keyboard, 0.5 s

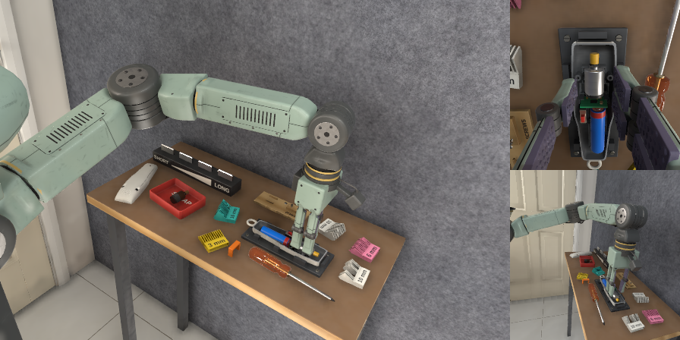R 156 549 618, 0 100 0, -55 0 -84, 34. Camera 1406, 5 55 84, 100 -9 0

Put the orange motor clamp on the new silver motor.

> a85 r7 s4
